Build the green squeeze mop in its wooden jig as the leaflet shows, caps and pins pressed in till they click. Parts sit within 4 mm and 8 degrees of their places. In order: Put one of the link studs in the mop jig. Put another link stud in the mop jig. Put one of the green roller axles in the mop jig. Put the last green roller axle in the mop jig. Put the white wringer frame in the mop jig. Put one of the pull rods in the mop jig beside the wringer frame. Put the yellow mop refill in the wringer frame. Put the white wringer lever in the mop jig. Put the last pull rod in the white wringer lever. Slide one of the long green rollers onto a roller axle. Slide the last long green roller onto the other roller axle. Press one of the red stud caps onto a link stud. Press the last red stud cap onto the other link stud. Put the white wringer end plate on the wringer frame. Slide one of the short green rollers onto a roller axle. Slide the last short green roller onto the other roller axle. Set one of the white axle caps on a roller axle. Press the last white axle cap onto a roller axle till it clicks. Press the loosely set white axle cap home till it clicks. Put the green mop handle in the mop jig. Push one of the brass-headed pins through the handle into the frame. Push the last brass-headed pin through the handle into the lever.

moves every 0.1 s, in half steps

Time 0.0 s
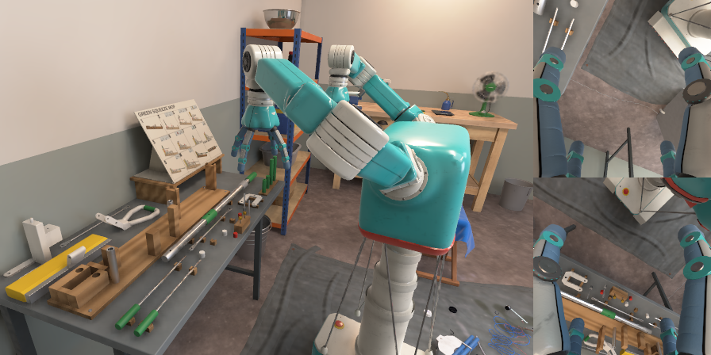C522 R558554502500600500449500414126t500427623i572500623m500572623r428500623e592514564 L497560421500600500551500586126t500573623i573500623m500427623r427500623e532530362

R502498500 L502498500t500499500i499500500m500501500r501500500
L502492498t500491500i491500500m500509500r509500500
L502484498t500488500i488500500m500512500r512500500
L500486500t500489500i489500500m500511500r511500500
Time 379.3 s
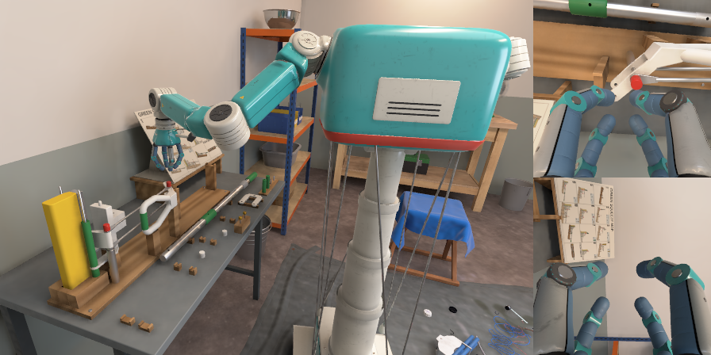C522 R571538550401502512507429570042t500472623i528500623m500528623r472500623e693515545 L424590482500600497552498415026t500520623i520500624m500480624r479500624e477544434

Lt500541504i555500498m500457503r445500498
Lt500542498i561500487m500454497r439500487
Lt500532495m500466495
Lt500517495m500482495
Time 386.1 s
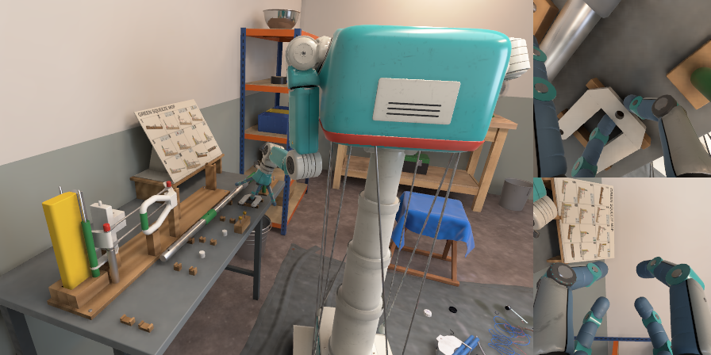C522 R571538550401502512507429570042t500472623i528500623m500528623r472500623e693515545 L494644545466594504532508594015t500511623i591500613m500483623r406500611e532580474

Lt500490495i496500503m500515493r505500504
Li496500503r505500504
Lm500515493r505500504
Lt500491495i498500502r506500504
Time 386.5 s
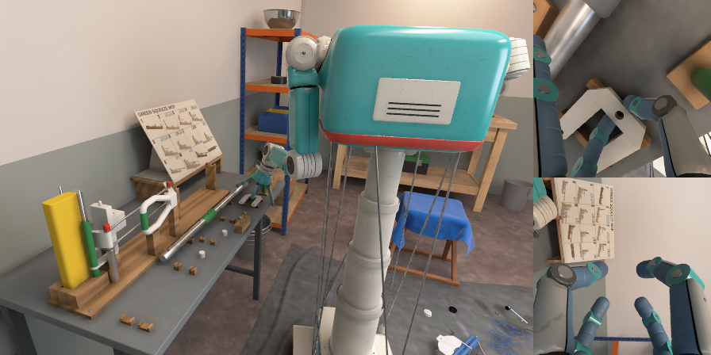C522 R571538550401502512507429570042t500472623i528500623m500528623r472500623e693515545 L494644545466594504532508594015t500511623i587500616m500483623r412500615e532580474

hold
L500484498e493500507
L500460498i499500501r503500502e495500503
L487438492i498500501r503500502e494500499
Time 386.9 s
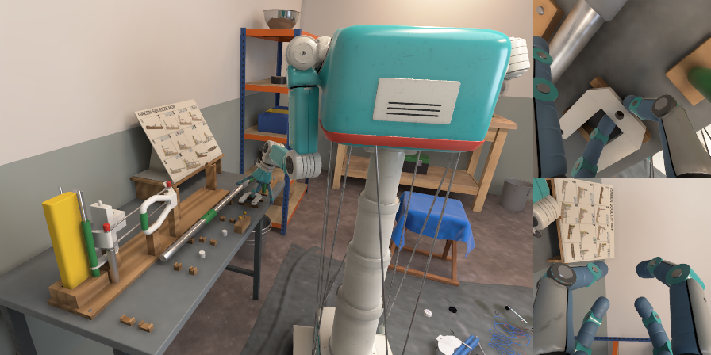C522 R571538550401502512507429570042t500472623i528500623m500528623r472500623e693515545 L494640545466594504532508594015t500511623i585500618m500483623r416500618e531580473

L469424482e484500497
L444422471i499500500r501500500
L426430462i498500501
L419436455i497500502
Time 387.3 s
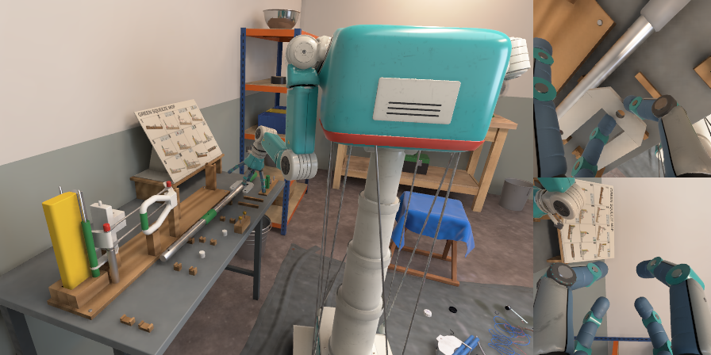C522 R571538550401502512507429570042t500472623i528500623m500528623r472500623e693515545 L483624540467594504532508594015t500511623i583500619m500483623r419500620e526579469

L418438450i496500502r503500501
L418440448e444494484
L419442444i499500500r504500502e440492481
L421444441i498500501r504500502e445490480
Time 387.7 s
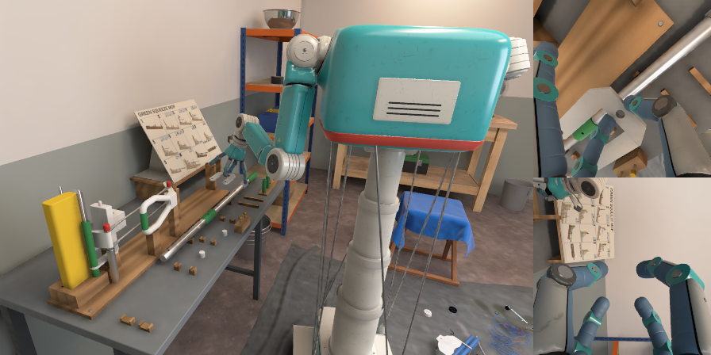C522 R571538550401502512507429570042t500472623i528500623m500528623r472500623e693516545 L465612529467594504532508594015t500511623i579500621m500483623r422500620e515578464

L422446439e449486480
L424448437e449482478
L425452433
L426454429
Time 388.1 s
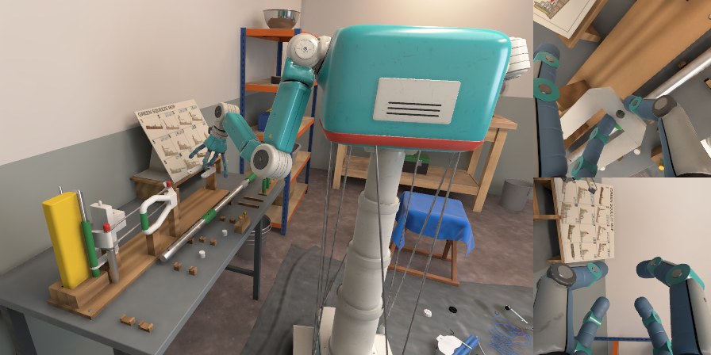C522 R571538550401502512507429570042t500472623i528500623m500528623r472500623e693515545 L448601515467594503532508595015t500511623i577500621m500483623r424500622e505573456

L428456428
L430458426
L431460422
L434462419e464468465
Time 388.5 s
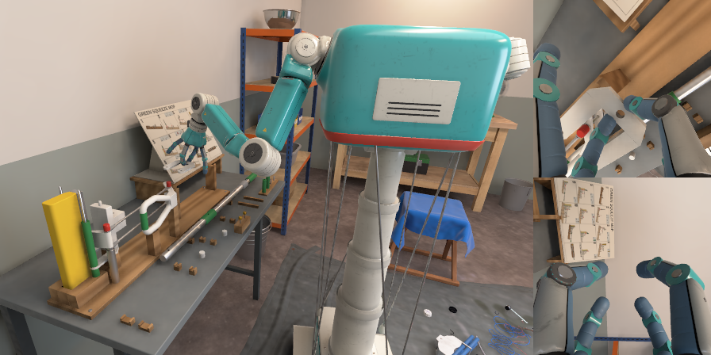C522 R571538550401502512507429570042t500472623i528500623m500528623r472500623e693515545 L433592499467595503532507595015t500511623i577500622m500483623r425500622e497568449

L436466417e468466462
L441470414
L445470413
L448470409
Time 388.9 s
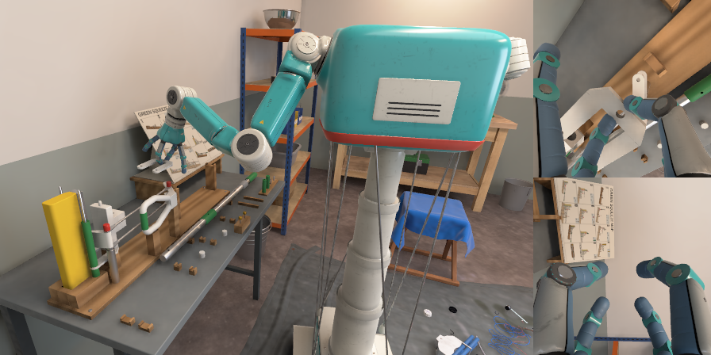C522 R571538550401502512507429570042t500472623i528500623m500528623r472500623e693515545 L420585481468595504532507595015t500511623i577500622m500483623r425500622e492560439

L448468407
L453468404
L457468403
L461470401500498502500
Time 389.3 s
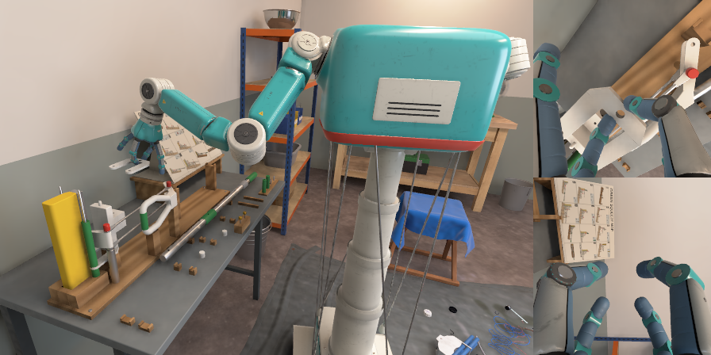C522 R571538550401502512507429570042t500472623i528500623m500528623r472500623e693515545 L410578460468595504532507595015t500511623i577500622m500483623r425500622e489552432

L464470400
L468472399500500500500
L471472401
L476476410
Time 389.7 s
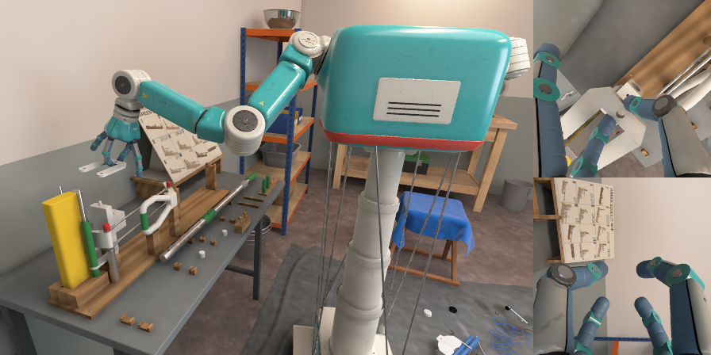C522 R571538550401502512507429570042t500472623i528500623m500528623r472500623e693515545 L403572439468595504531506595015t500511623i577500622m500483623r425500622e487544425

L482480421
L485486436
L489492451
L492496466
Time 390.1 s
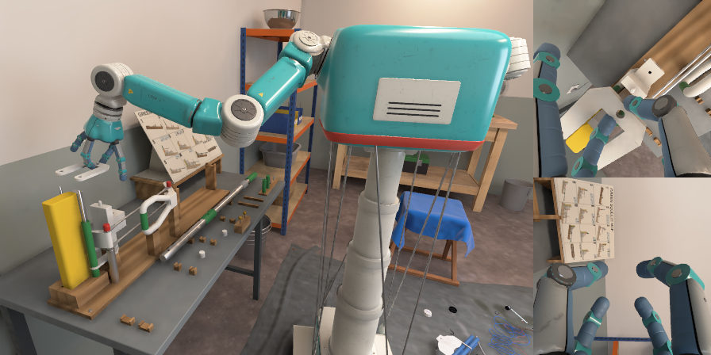C522 R571538550401502512507429570042t500472623i528500623m500528623r472500623e693515545 L400569425468595504531506595015t500511623i577500622m500483623r425500622e486538422

L495498483t500492496i499500500m500516492
hold
hold
hold
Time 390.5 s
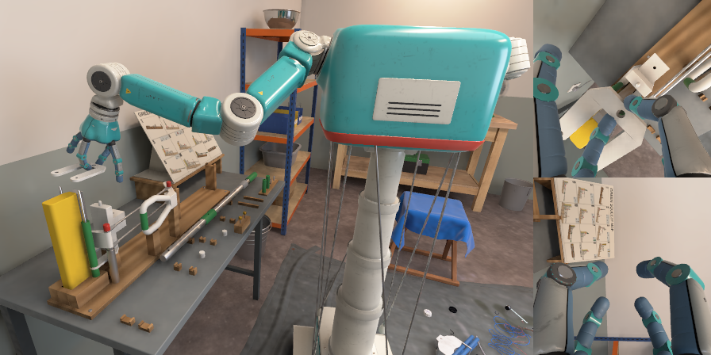C522 R571538550401502512507429570042t500472623i528500623m500528623r472500623e693515545 L399568423468595504531506595015t500512623i576500622m500483623r425500622e486537422

hold
hold
L498500498
hold
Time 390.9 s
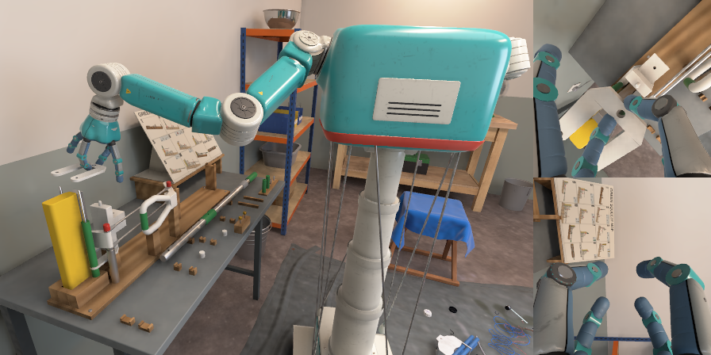C522 R571538550401502512507429570042t500472623i528500623m500528623r472500623e693515545 L399569423468595504531506595015t500512623i576500622m500483623r425500622e486537422

hold
hold
L498502498500500498500
L498506498501500496500
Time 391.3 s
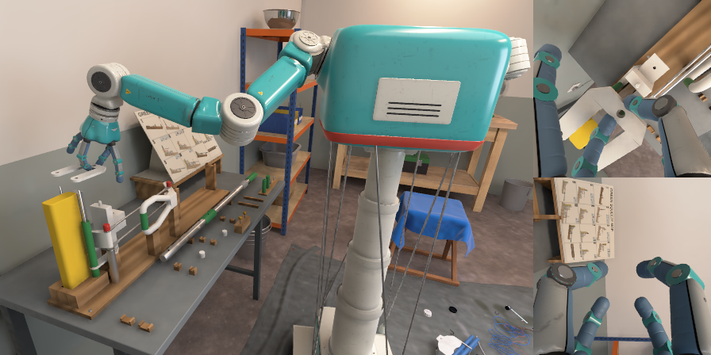C522 R571538550401502512507429570042t500472623i528500623m500528623r472500623e693515545 L399569423468595504531506595015t500512623i576500622m500483623r425500622e485537422

L496510499499498496500
L496510499499498494500
L496510497499498494500
L496510497499500494500
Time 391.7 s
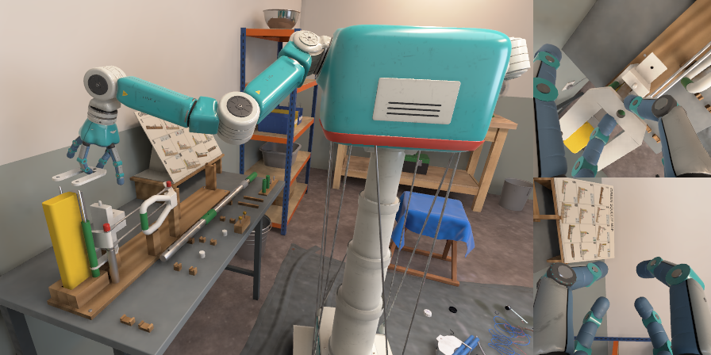C522 R571538550401502512507429570042t500472623i528500623m500528623r472500623e693515545 L399571423472596503530506595015t500512623i576500622m500483623r425500622e484537423

L496510497499500494500
L496510499499498496500
L496510499499498496500
L496510497499498496500
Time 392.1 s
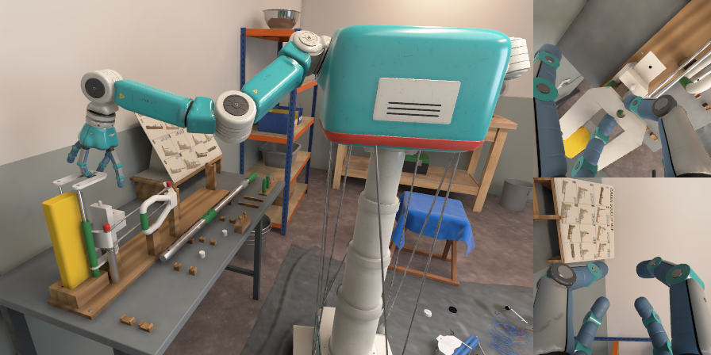C522 R571538550401502512507429570042t500472623i528500623m500528623r472500623e693515545 L399574424476597502529505595015t500512623i576500622m500483623r425500622e482536424

L496510497
L498510498
L498510498
L498510498
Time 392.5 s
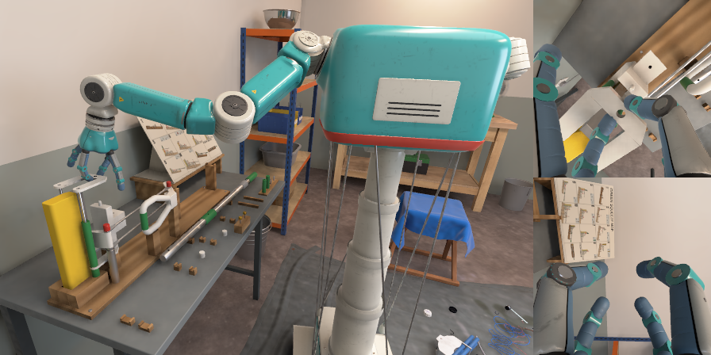C522 R571538550401502512507429570042t500472623i528500623m500528623r472500623e693515545 L398576423477597502529505596015t500512623i576500622m500484623r425500622e481537425

L498512498
L500512498
L500510498
L498510498t500490495i499500500m500515493
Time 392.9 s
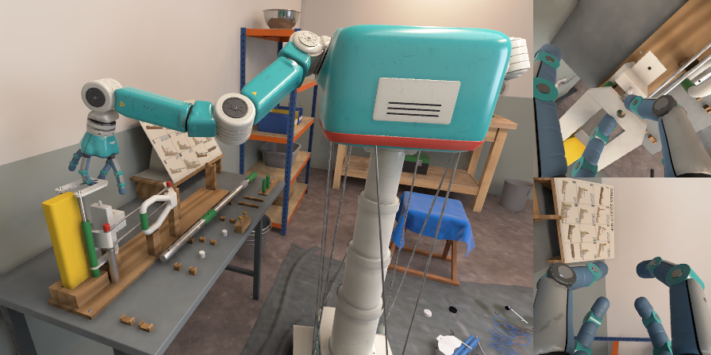C522 R571538550401502512507429570042t500472623i528500623m500528623r472500623e693515545 L399579424477597502529505596015t500512623i576500622m500484623r425500622e482538425

L499510496
L499510496
L498510498
L498510498
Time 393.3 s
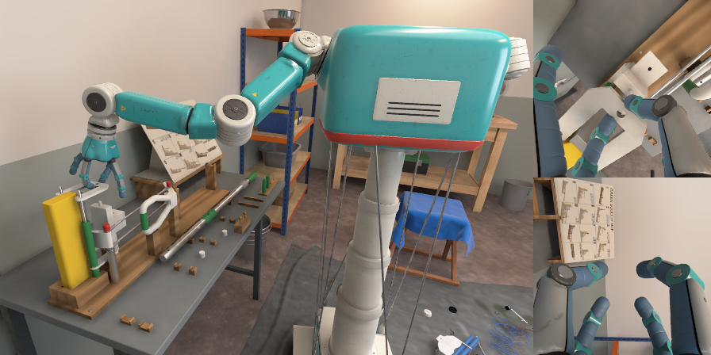C522 R571538550401502512507429570042t500472623i528500623m500528623r472500623e693515545 L399581423477597502529505596015t500512623i575500622m500483623r425500622e482539426

L498510498
L498510498
L498512498
L498512498
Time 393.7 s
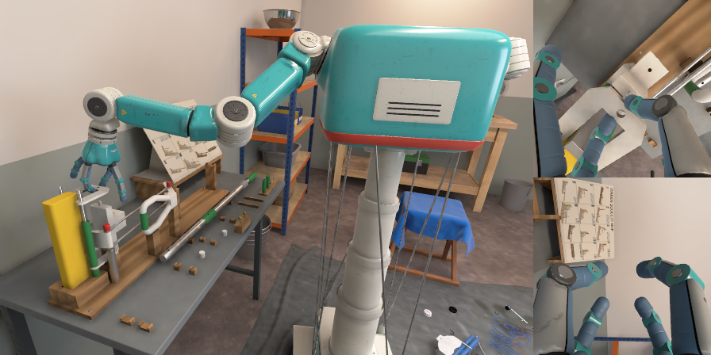C522 R571538550401502512507429570042t500472623i528500623m500528623r472500623e693515545 L399584423477597502529505596015t500512623i575500622m500483623r425500622e482540426

L498510498
L498510498
L498510498
L498510498
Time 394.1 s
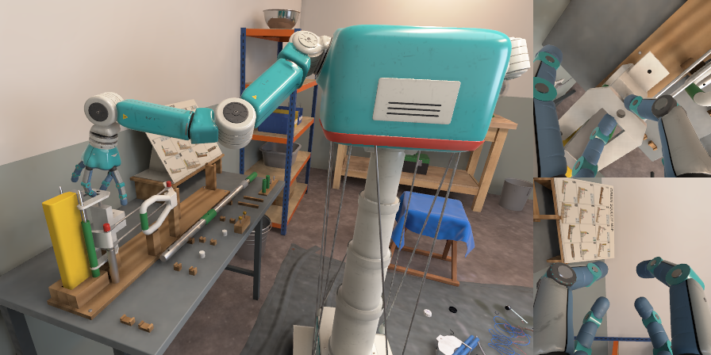C522 R571538550401502512507429570042t500472623i528500623m500528623r472500623e693515545 L399586424477597502529505596015t500512623i575500622m500483623r425500622e482541427

L498510498
L499510496
L499510496
L498510498
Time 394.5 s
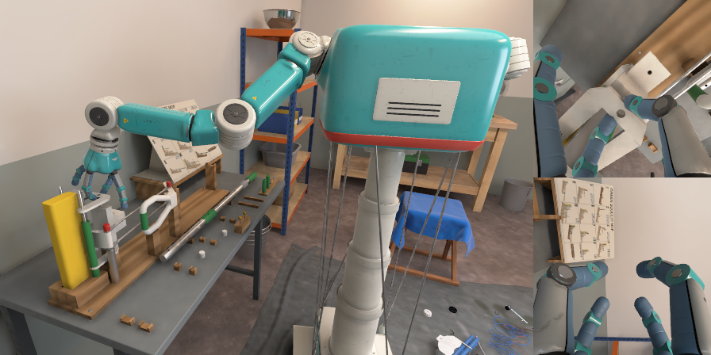C522 R571538550401502512507429570042t500472623i528500623m500528623r472500623e693515545 L399589423477597502529505596015t500512623i575500622m500483623r425500622e482542427

L498510498
L498510498
L498512498
L498512498
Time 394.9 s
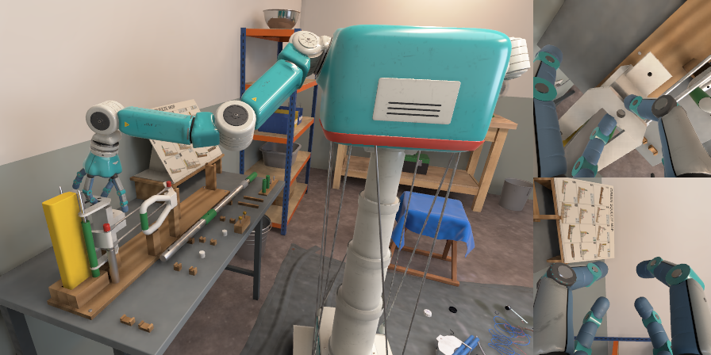C522 R571538550401502512507429570042t500472623i528500623m500528623r472500623e693515545 L399591423477597502529505595015t500512623i575500622m500483623r425500622e482543428

L498510498
L498510498
L498512498
L499510496
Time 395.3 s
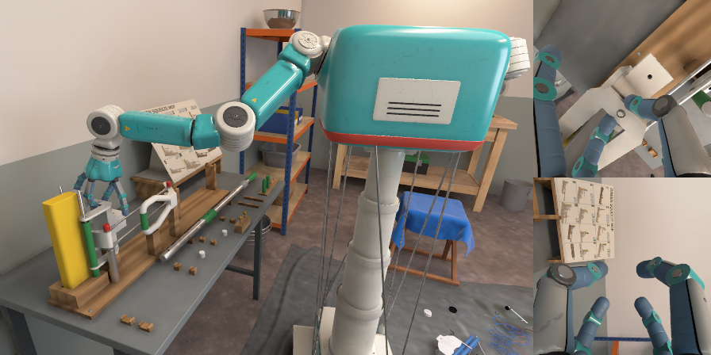C522 R571538550401502512507429570042t500472623i528500623m500528623r472500623e693515545 L399594424477597502529505595015t500512623i575500622m500484623r425500622e482543429

L499510496
hold
hold
L498500498
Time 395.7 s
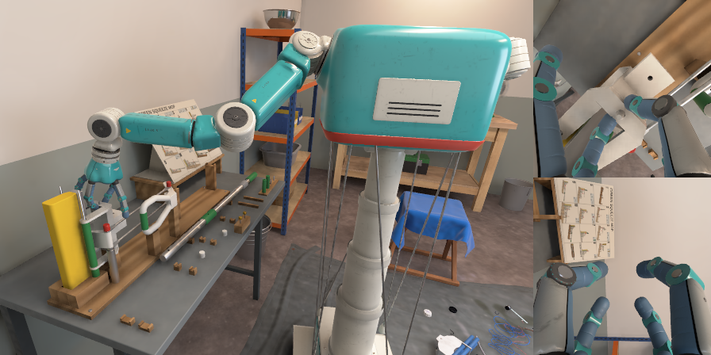C522 R571538550401502512507429570042t500472623i528500623m500528623r472500623e693515545 L399595423477597502529505595015t500512623i575500622m500484623r425500622e482544429

hold
R499496496
hold
hold
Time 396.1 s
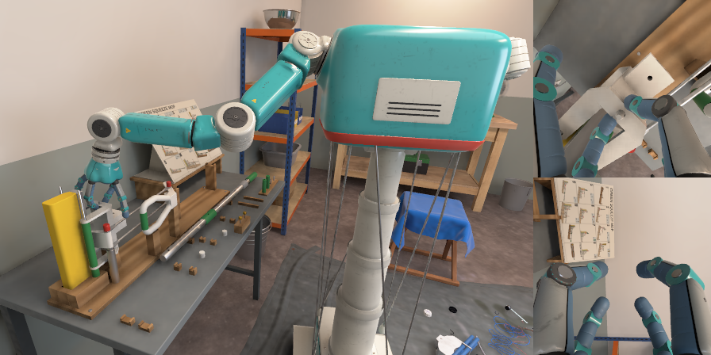C522 R571538550401502512507429570042t500472623i528500623m500528623r472500623e693516545 L399595423477597502529505595015t500512623i575500622m500484623r425500622e482544429

hold
Lt500494497m500508496
Lt500499500m500501500
Lt500501500m500499500
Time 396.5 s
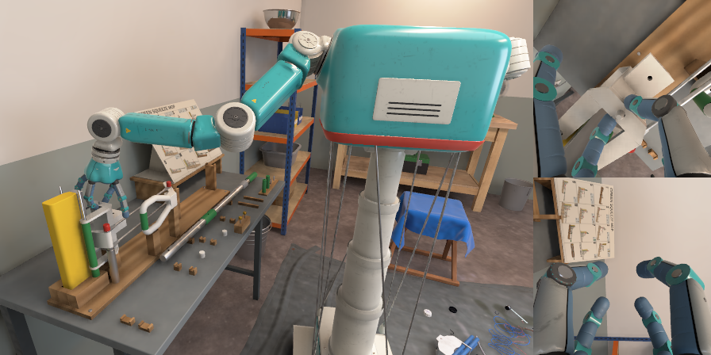C522 R571538550401502512507429570042t500472623i528500623m500528623r472500623e693516545 L399595424477597502529505595016t500512623i575500622m500483623r425500622e482544429

Lt500503500m500498500
Lt500503500m500497500
hold
Lt500504500i505500498m500499500r495500498
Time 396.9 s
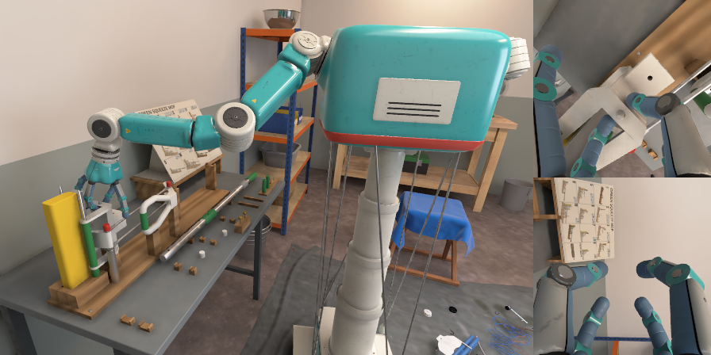C522 R571538550401502512507429570042t500472623i528500623m500528623r472500623e693516545 L399595423477597502529505595022t500515623i575500622m500480623r425500622e482544429

Li511500494m500501500r488500494
Li515500492r486500491
Li514500492r487500491
Li511500492
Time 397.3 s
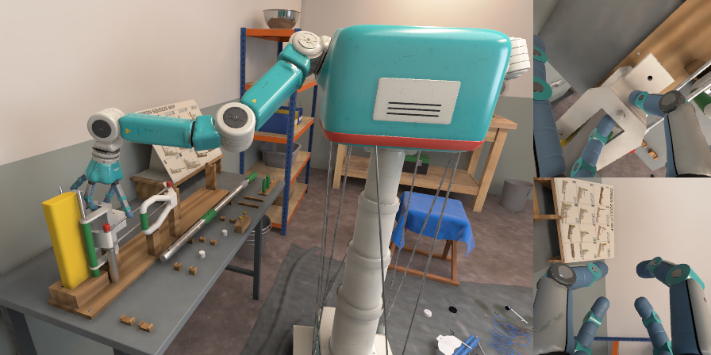C522 R571538550401502512507429570042t500472623i528500623m500528623r472500623e693516545 L399595423477597502529505595024t500518623i589500614m500481623r412500615e482544429

Li507500495r494500495
hold
L498488498t500501500m500499500r496500497
L498466498i502500498
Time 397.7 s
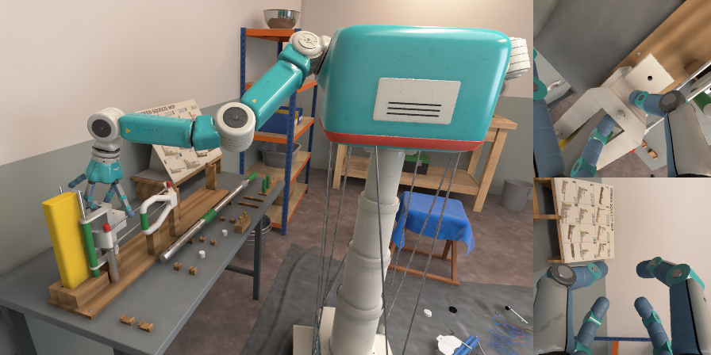C522 R571538550401502512507429570042t500472623i528500623m500528623r472500623e693516545 L399594424477597502529505595024t500519623i595500610m500481623r409500613e482543429

L502444500500502498500
L508428510500504498500i501500499r497500497
L525436531500510498500r497500497
L550468560502520498500r497500497
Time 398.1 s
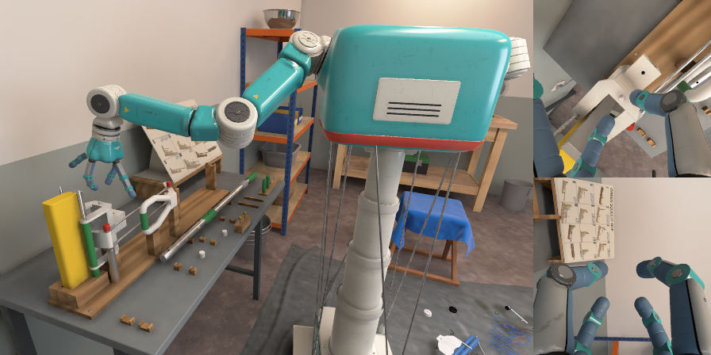C522 R571538550401502512507429570042t500472623i528500623m500528623r472500623e693516545 L401581427478597502533505594026t500519623i596500609m500480623r407500612e484540425

L568500582503526496500r498500498
L573512591503528496500
L573516591503528496500
L573520589505528497500r498500498
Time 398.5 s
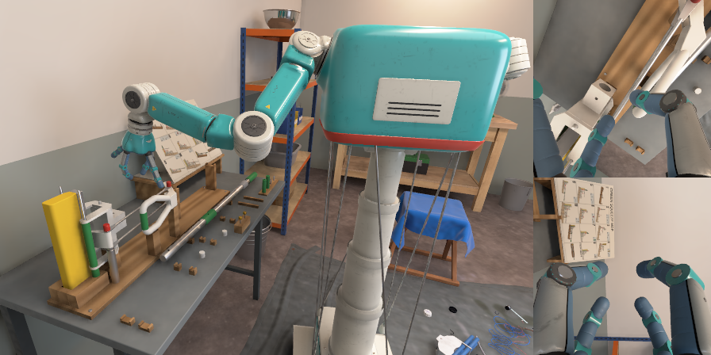C522 R571538550401502512507429570042t500472623i528500623m500528623r472500623e693516545 L417583447481598508551503586026t500519623i596500608m500480623r408500612e495548425

L573522591505528497500r496500496
L573524589505528497500
L573526589505528497500
L573528589504528499500
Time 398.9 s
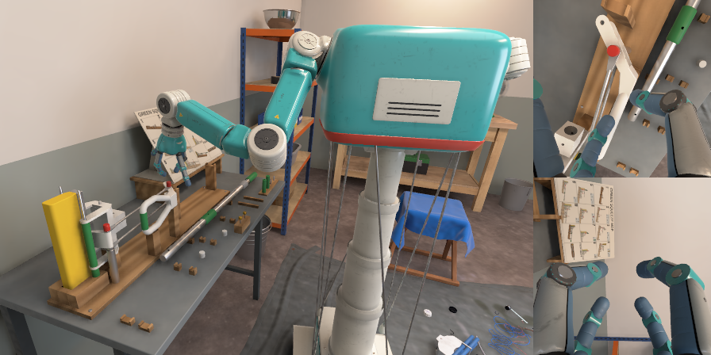C522 R571538550401502512507429570042t500472623i528500623m500528623r472500623e693516545 L433588467486598515568499573026t500519623i596500608m500480623r408500612e503556427

L573530589504528499500
L573532589504528499500
L573534589506528499500
L573534589506528499500
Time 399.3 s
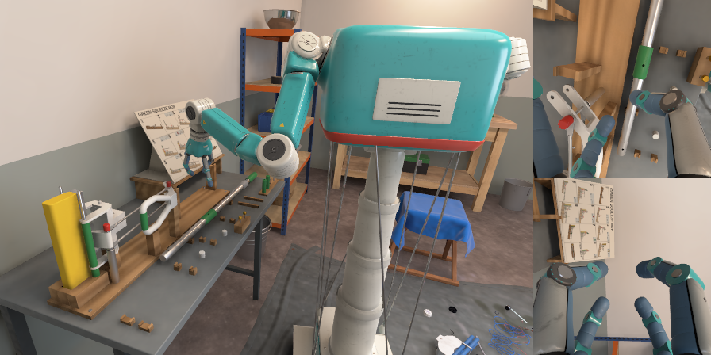C522 R571538550401502512507429570042t500472623i528500623m500528623r472500623e693516545 L450596487490597521582497557026t500519623i596500608m500480623r408500612e510562433

L573534589506526501500
L573534589506526501500
L573532589506528501500
L573532589506528501500
